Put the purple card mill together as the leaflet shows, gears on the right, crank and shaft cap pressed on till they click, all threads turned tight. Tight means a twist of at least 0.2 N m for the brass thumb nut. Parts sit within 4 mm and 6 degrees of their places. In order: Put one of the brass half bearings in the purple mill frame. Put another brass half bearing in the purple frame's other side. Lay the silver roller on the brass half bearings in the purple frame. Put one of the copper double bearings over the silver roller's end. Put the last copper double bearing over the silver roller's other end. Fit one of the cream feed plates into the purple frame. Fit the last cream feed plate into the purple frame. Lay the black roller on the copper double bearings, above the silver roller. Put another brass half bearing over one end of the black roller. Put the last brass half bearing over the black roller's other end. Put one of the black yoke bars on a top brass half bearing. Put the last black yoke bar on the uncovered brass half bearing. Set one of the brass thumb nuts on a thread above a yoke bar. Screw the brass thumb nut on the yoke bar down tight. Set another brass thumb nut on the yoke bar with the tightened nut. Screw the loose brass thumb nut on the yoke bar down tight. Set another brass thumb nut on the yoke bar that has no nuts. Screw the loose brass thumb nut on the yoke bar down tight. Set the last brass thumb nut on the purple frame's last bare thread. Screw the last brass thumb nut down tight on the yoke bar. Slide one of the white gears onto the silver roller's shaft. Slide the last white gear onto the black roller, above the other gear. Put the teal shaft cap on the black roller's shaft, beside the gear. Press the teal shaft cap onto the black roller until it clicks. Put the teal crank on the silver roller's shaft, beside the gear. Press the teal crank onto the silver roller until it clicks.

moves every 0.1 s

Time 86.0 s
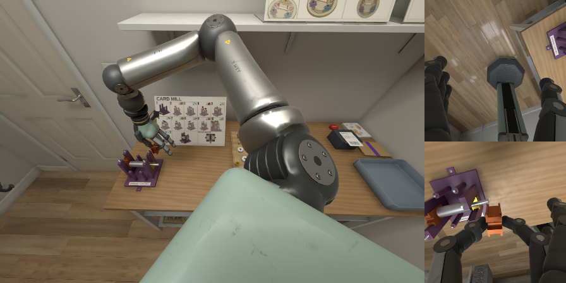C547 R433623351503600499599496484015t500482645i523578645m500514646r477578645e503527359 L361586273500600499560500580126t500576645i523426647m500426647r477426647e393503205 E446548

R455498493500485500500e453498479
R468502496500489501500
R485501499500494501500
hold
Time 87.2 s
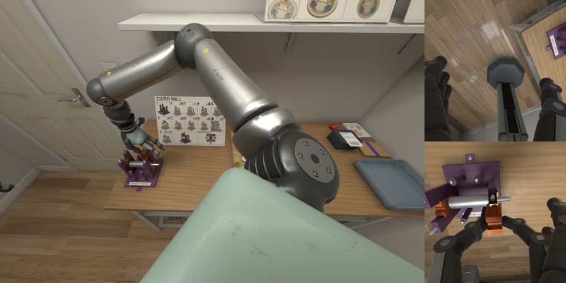C547 R422631350502600501600498497015t500482645i523578645m500514646r477578645e490530353 L361586273500600499560500580126t500576645i523426647m500426647r477426647e393503204 E446548

hold
hold
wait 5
R501500499
R500502499501501500500
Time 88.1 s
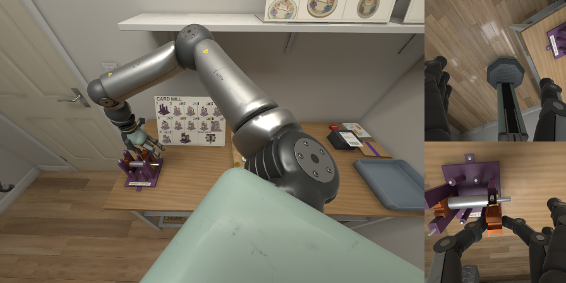C547 R422631350502600501600498497015t500482645i523578645m500514646r477578645e490531354 L361586273500600500560500580126t500576645i523426647m500426647r477426647e393503204 E446548

R500503499
R501504499t500518492m500475488
R501507499
R501511499
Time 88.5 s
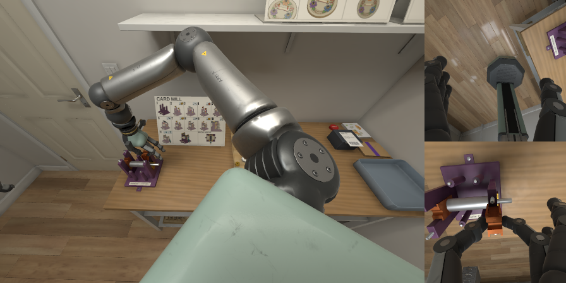C547 R422634350502600502600498496015t500482645i523578645m500514646r477578645e489532354 L361586273500600500560500580126t500576645i523426647m500426647r477426647e393503204 E446548

R501518499
R501523500
R501523499
R502520499500500500500
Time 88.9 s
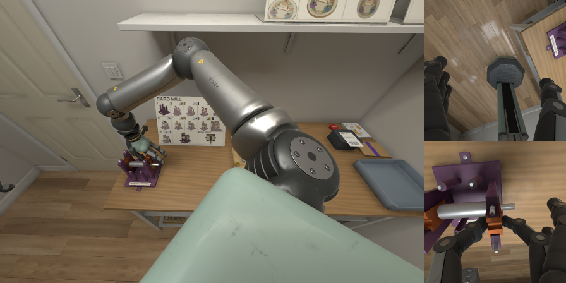C547 R422643350502600502600498497015t500482644i523578645m500515646r477578645e487538354 L361586273500600500560500580126t500576645i523426647m500426647r477426647e393503204 E446548

R502514499
R502508499
R501503499
hold
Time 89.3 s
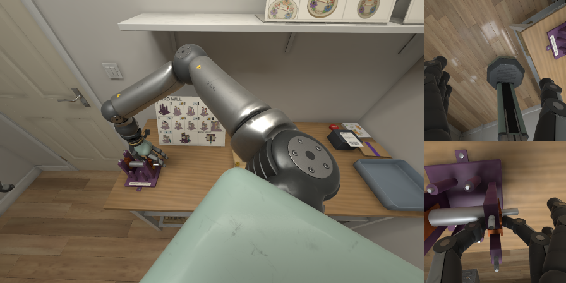C547 R422648350502600502600498497015t500482644i523578645m500515646r477578645e486541354 L361586273500600500560500580126t500576645i523426647m500426647r477426647e393503204 E446548

hold
Rt500514495m500480492
Rt500505499m500493498
R502499500t500499500m500501500
hold
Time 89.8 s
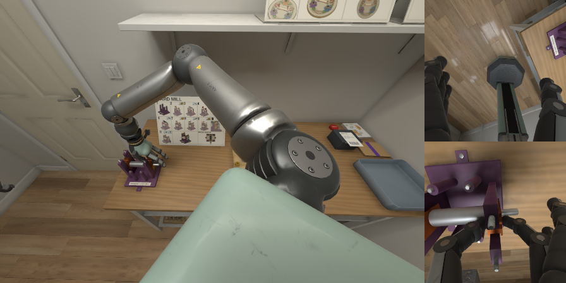C547 R422648350502600502600498497018t500480645i523578645m500516647r477578645e486541354 L361586273500600500560500580126t500576645i523426647m500426647r477426647e393503204 E446548

Rt500499499
R501498499m500501499
R501488499t500498500i500502499m500503500r500502499
R501475499t500493500i500509495m500508500r500509496
R501464499t500492500i500514492m500508500r500513493
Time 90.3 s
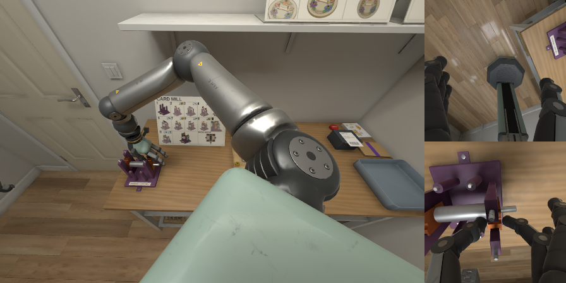C547 R422643350502600502600498496023t500478645i523580644m500519647r477580644e487538354 L361586273500600499560500580126t500576645i523426647m500426647r477426647e393503204 E446548

R501459498t500495500i500514492r500514492e504475495
R501462499i500512492m500503500r500513491e502478494
R500471499i500510493r500511492
R500485499i500508494r500509493
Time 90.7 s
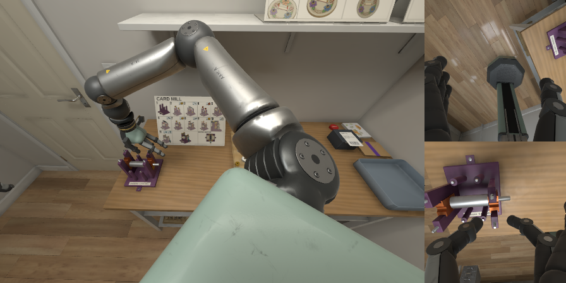C547 R422627350502600502600498496034t500473645i523596634m500525646r477596634e490528353 L361586273500600500560500580126t500576645i523426647m500426647r477426647e393503205 E446548

Ri500506495
Ri500504497
Rr500502499
hold
